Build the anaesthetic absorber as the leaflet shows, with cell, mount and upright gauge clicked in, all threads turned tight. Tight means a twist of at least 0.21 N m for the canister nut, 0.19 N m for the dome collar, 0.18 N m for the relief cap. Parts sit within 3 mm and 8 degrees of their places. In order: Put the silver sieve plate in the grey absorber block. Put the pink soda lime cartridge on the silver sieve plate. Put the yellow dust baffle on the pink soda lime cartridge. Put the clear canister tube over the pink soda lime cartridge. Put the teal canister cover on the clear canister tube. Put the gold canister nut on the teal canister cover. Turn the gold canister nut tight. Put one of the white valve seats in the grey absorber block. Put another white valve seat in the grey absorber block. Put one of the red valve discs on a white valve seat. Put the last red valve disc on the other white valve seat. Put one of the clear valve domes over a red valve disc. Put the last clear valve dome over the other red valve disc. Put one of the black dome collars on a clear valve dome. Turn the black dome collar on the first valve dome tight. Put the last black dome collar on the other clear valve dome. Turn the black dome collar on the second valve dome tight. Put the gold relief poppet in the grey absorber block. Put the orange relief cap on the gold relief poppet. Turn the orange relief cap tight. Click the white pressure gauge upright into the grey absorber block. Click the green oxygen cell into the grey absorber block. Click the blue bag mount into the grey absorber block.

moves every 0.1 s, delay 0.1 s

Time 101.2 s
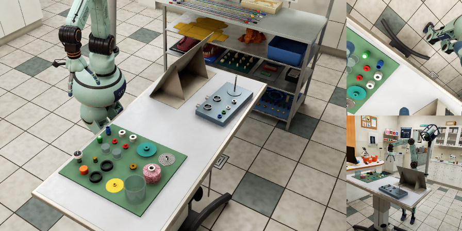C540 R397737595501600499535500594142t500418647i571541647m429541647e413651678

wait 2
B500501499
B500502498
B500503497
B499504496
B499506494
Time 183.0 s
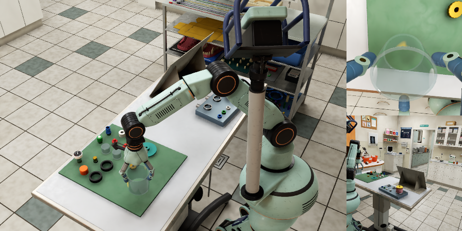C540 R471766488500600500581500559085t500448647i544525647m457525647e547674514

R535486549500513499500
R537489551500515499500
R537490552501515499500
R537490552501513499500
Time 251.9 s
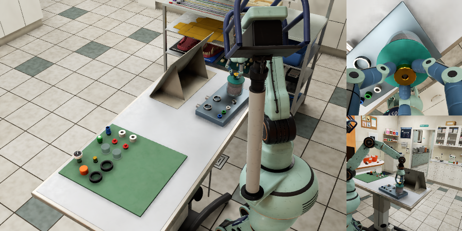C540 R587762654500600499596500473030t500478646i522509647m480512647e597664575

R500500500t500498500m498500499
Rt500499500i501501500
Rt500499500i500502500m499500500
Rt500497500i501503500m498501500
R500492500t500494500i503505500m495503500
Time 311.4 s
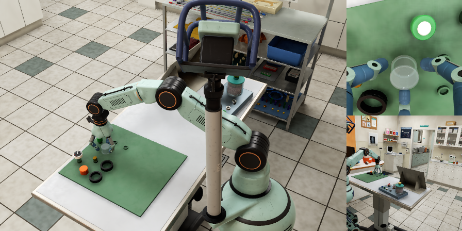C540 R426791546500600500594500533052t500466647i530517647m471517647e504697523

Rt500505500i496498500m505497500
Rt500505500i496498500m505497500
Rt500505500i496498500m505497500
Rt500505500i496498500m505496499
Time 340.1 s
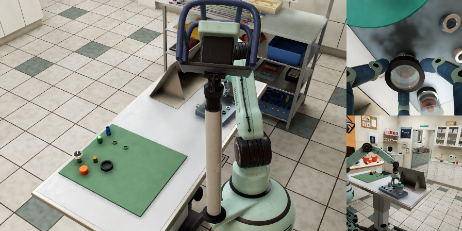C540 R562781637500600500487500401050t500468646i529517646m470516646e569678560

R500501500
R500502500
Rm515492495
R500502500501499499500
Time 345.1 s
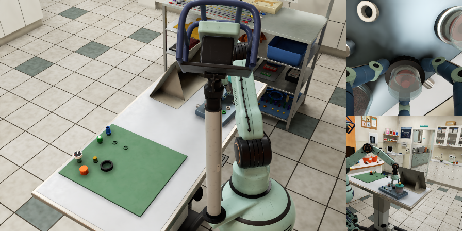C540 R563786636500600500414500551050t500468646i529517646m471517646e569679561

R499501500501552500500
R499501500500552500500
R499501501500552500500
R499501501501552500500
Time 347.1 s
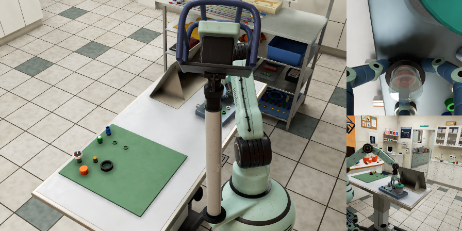C540 R562786637500600501533501406050t500469646i529517646m471518646e569680561

hold
Ri485493495m513491495
Rt500507498i489495497m510493497
R500500500t500502499i496498499m504498499
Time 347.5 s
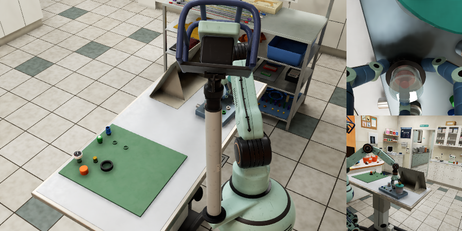C540 R562786637500600501529500404050t500469646i529518646m471518646e569680562

R500500499500495500500t500499500i501500500m499501500
R500501499499476500500t500497500i503501500m498502500
R500501500499456500500t500497500i503501500m497502500
R500500500500446500500
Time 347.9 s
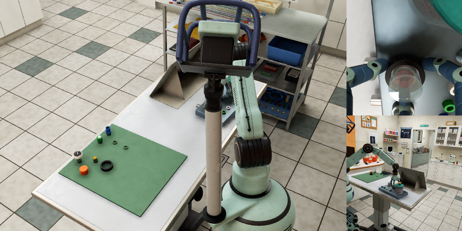C540 R562786637500600500551500414055t500466646i531518646m469519646e569680562

R500499500500444500500t500498500i501500500m499500500
R500500500499443500500t500498500
R500501500499443500500
R501500500500444500500t500498501m500499500
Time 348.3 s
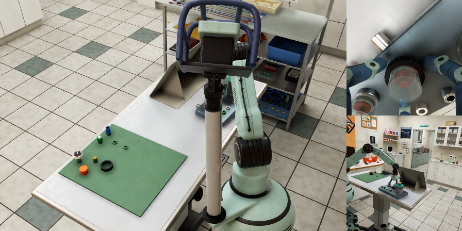C540 R562786637501600500598499480059t500464646i533519646m467520646e569680562

R501499500500445500500
R500500500499444500500
R500500500499445500500
R500500500499444500500
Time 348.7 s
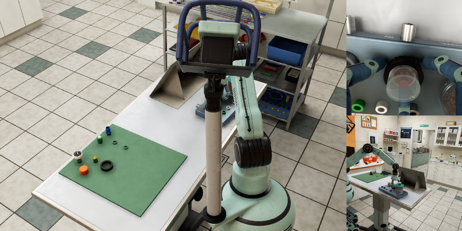C540 R562786637501600500580499560060t500462647i533519646m467519646e569680561

R500500500499444500500
R500500500499444500500
R500500500500445501500
R500500500500445501500
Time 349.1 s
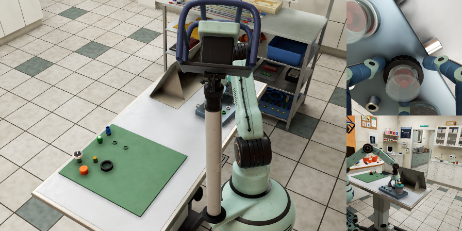C540 R562786637501600500509500600060t500462647i533519646m467519646e569680562

R500500500499445500500
R500500500499444499500
R500500500500445500500
R500500500500444500500
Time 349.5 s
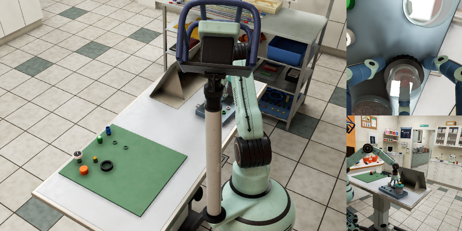C540 R562786637500600500433500574060t500462647i533519646m467519646e569680562

R500500500500444500500
R499501500499444500500
R500500500499445500500
R500500500500444500500
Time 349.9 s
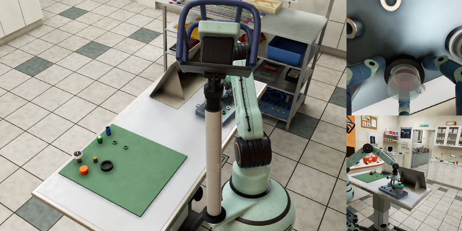C540 R562786637500600500400500500060t500462647i533519646m467519646e569680562

R500500500500444500500
R500500500500444500500
R500500500500444500500
R500500500500444500500
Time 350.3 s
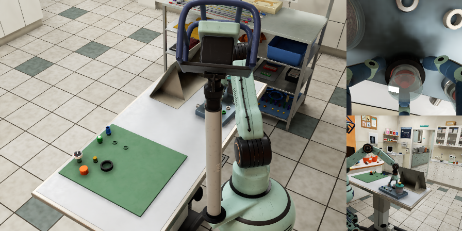C540 R562786637500600500433500426060t500462647i533519646m467519646e569680561

R500500500499448499500
R500500500500467500500
R500500500500488500500
hold
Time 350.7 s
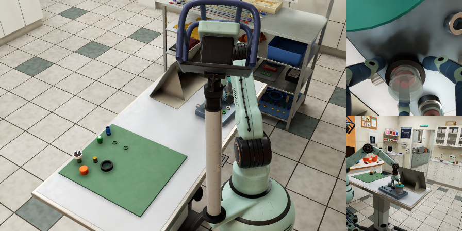C540 R562786637500600500488500401060t500462647i533519646m467519646e569680562

hold
Rt500505500i496498500m504498500
R500500500500501500500
Rt500505500i496498500m504498500
R500500500500504500500t500506500i500501500m499500500
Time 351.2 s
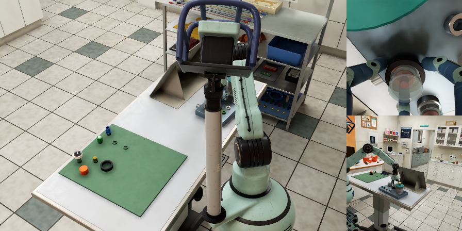C540 R562786637500600500488500401054t500465647i531518647m470518646e569680562

R500500500500522500500t500503499i497498499m503498499
R500500500500541500500t500506498i491495498m509495498
R500500499501550500500t500510496i485492495m514492495
R500500500501552500500t500511496i484492495m514492495
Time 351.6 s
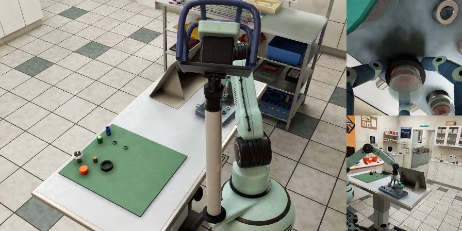C540 R562786637500600500457500410052t500467647i531517646m471517646e569680562

R500500500500552500500i485493495
R500500500500553500500m513493496
R499500500501553500500
R499500500501552500500
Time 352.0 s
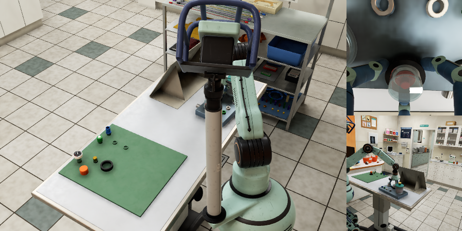C540 R562786637500600500406500466050t500468646i530516646m472517646e569680562

R499500500500552500500
R499500500500552500500
R499500500501552500500
R499499501501552500500
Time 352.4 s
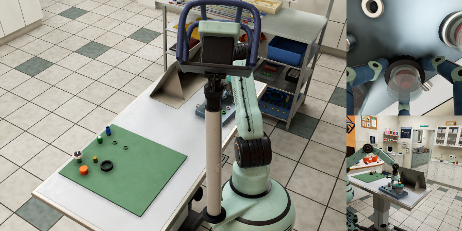C540 R562786637500600500409500542050t500467646i530516646m472516646e569680562

R499500501501552500500
R499500501501552500500
R499500501500552500500
R499500501500552500500
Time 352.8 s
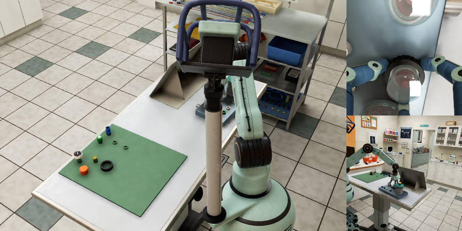C540 R562786637500600500465500594050t500467646i530516646m471516646e569680561

R499500501501553500500
R499500501501552500500
R500500501501552500500
R500500502501552500500
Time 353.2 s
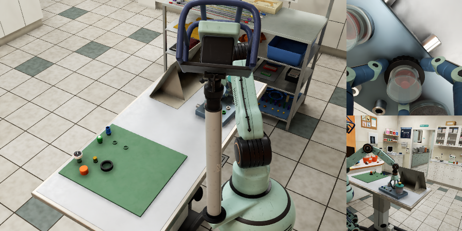C540 R562787636500600500541500591050t500467646i529516646m471516646e569680562

R500500502501552500500
R500500501501552500500
R500500501501552500500i486494496m515495495
R500500501500552500500
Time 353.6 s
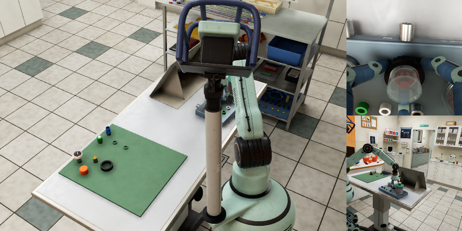C540 R562787636500600500594500535050t500467646i529516646m471516646e569680562

R500500501500552500500
R501500501501552500500
R501500501501551500500
R501500501500552500500
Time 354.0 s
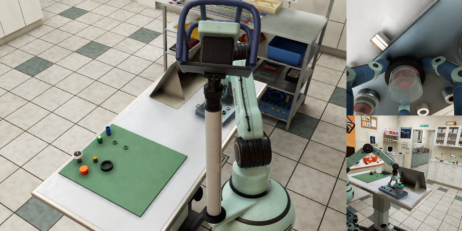C540 R562787637500600500591500459050t500468646i529517646m471517646e569680562

R501500501500552500500
R500500500501548500500
R500500500501531499500
hold
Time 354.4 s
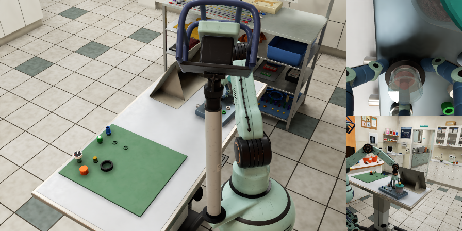C540 R562787637500600501539501408050t500468646i529517646m471517646e569680562

hold
hold
Rt500505499i492496498m507497498
Rt500499500i499500500m501500500
R501500500500487500500t500498500i502501500m498501500
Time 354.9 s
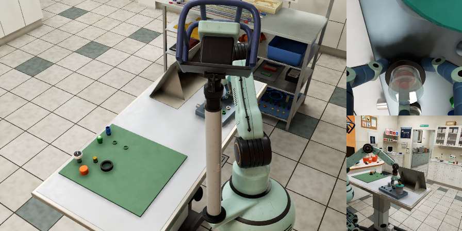C540 R562787637501600501529500404051t500468646i530517647m471517646e569680562

R501500500499465500500t500496500i503502500m497502500
R500500500499450500500
R500500500500445500500
R500500500500444501500t500499500
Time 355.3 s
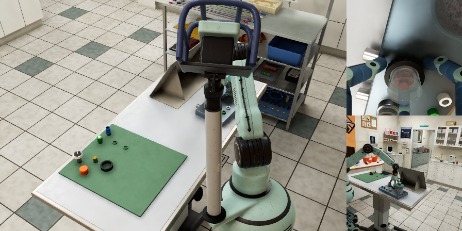C540 R562787637501600500575500434058t500464646i533519647m468519646e569680562

R500500500499444500500t500499500m499500500
R500500500499444500500t500499500
R500500500499444500500t500499500
R500500500500445500500
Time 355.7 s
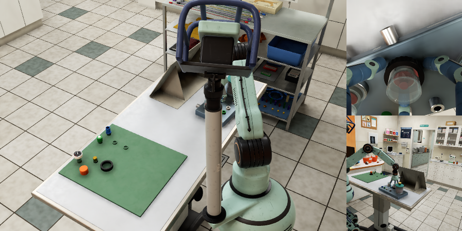C540 R562787637500600500599500512060t500463646i533519647m467519646e569680562

R500500500500444500500
R500499500499444500500
R500500500499444500500
R500500500499445500500
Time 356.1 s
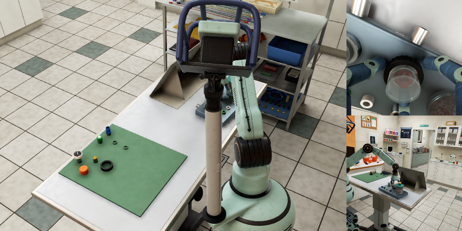C540 R562786637501600500558499582060t500462646i533519647m467519646e569680562

R500500500499444500500
R500500500500444500500
R500500500500445500500
R500500500499445500500
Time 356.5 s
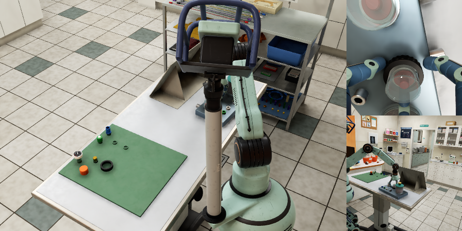C540 R562787637500600501479499598060t500462646i533519647m467519646e569680562

R500500500499444500500
R500500500499444500500
R500500500500444500500
R500500500500444500500
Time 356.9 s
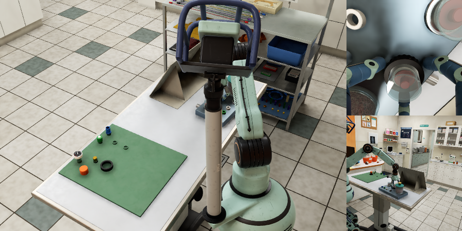C540 R562787637500600500413500550060t500462646i533519647m467519646e569680562

R500500500499444500500
R500500500499444500500
R500500500500444500500
R500500500500445500500
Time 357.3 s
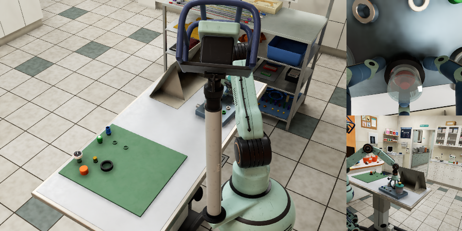C540 R562787637500600500405500469060t500462646i533519647m467519646e569680562

R500500500500444500500
R500500500500444500500
R500500500500444500500
R500500500500458500500
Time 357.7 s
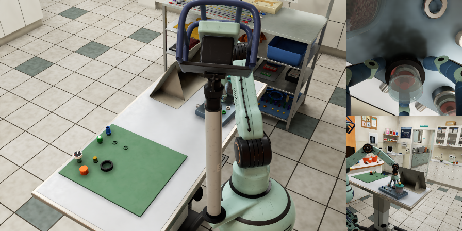C540 R562787637500600501460501408060t500462646i533519647m467519646e569680562

R500500500500479500500
R500500500500494500500
hold
hold
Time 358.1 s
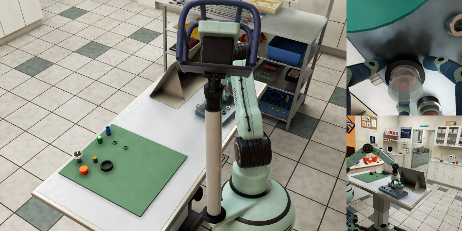C540 R562787637500600501488501401060t500462646i533519647m467519646e569680562

Rt500504500i496497500m504498500
R500500500500501500500
Rt500504500i496497500m504498500
R500500500500505500500t500504500i500501500m500500501
R500500500500522500500t500501500i500501500
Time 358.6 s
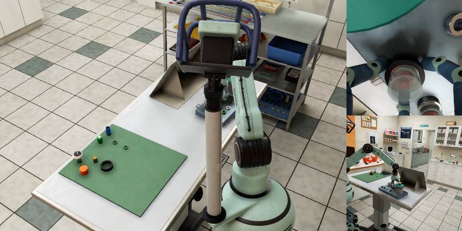C540 R562787637500600501487501401054t500466646i531517647m470518647e569680562

R500500500500541500500t500503499i493497498m506496498
R500500500500550500500t500507498i488493496m511493496
R500500500500552500500t500511497i484491495m515491495
R500500500500552500500m513492495
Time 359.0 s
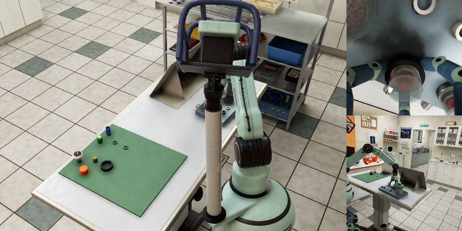C540 R562787637500600500433500426051t500467646i530516646m471517646e569680562

R500500500500552500500
R500500500501552500500i485494496
R499500500501552500500
R499500501500552500500
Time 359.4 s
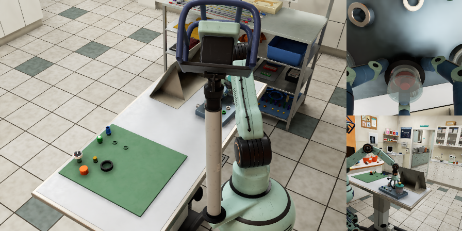C540 R562787637500600501400500495050t500467646i530516646m471516646e569680562

R500500501500552500500
R500500501501553500500
R499500501501552500500
R499500501500552500500
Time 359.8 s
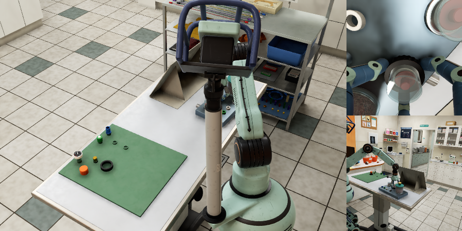C540 R562787637500600500425500566050t500467646i530516646m471516646e569680562

R500500501501552500500
R500500501501552500500
R500500501501552500500
R500500501501553500500
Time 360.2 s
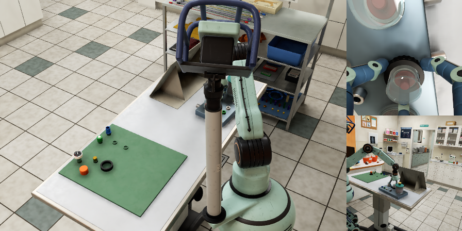C540 R562787637500600500493500600050t500467646i529516646m471516646e569680562

R500500501501553500500
R500500501501552500500
R500500501501552500500
R500500501500552500500
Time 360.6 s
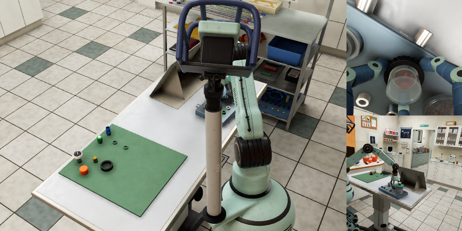C540 R562787637500600500566500575050t500467646i529516646m470516646e569680562

R500500501500552500500
R500500501501552499500
R500500501501553499500t500511496i488493495m514493496
R500500501500552500500
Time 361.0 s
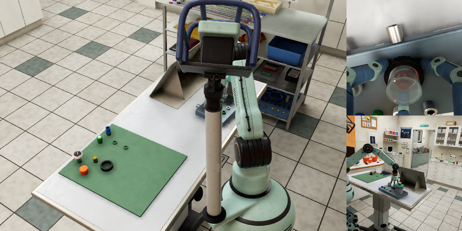C540 R562787637500600500600500507050t500467646i528517646m470516646e569680562

R500500500500552500500
R500500500501552500500
R500500500501552500500
R500500500500552500500
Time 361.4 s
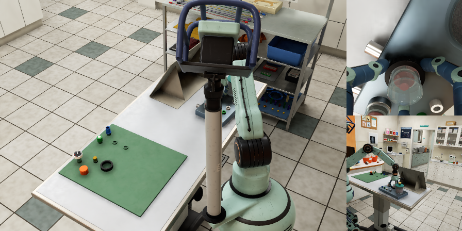C540 R562787637500600501576501435050t500468646i529517646m470517646e569680562

R500500500500549500500
R500500500500530500500
R500499500500511499500
hold
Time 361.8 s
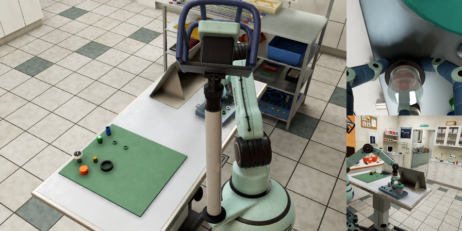C540 R562787637500600500530500404050t500468646i530516646m471517646e569680562

R500500500500500500500
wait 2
Rt500507498i489494497m510494497
Rt500502499i496498499m503498499
R500499500500496500500t500499500i501501500m499501500
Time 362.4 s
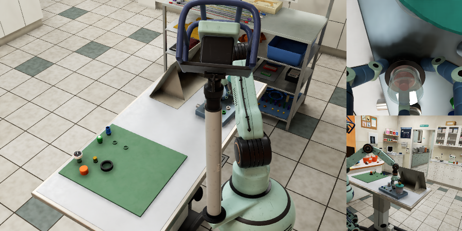C540 R562787637500600500529500404050t500468646i530517646m471517646e569680562

R500500500500477500500t500497500i503502500m497502500
R500500500500458500500t500497500
R500500500500448500500
R500500500500446500500m499501500
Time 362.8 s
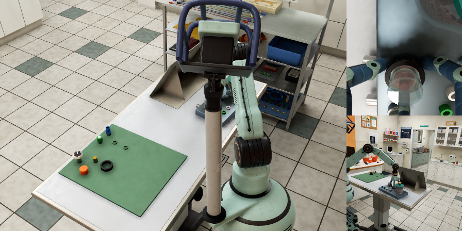C540 R562787637500600500559500419057t500465646i532518646m468518647e569680562

R500500500499446500500t500499500
R500500500499446500500t500498500
R500500500500447500500t500498501
R500500500500446500500
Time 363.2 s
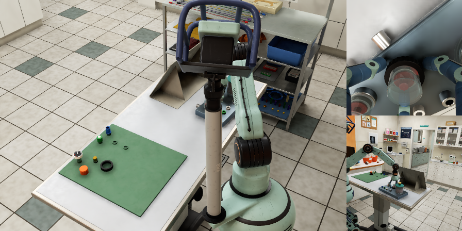C540 R562787637500600500599500486059t500463646i533519646m467519647e569680562

R500500500499446500500
R500500500499446500500
R500500500500447500500
R501500500500447500500
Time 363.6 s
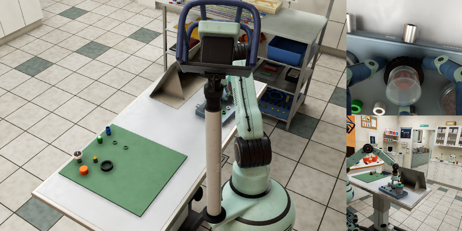C540 R562787637500600500578500562060t500462647i533519646m467519647e569680562

R500500500499446500500
R500500500499451500500
R500500500500469500500
R500500500500489500500
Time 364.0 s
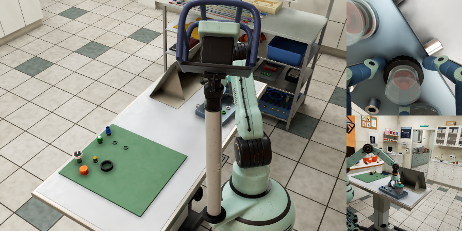C540 R562787637500600500512500599060t500462647i533519646m467519647e569680562

hold
hold
Rt500506500i496498500m504497500
hold
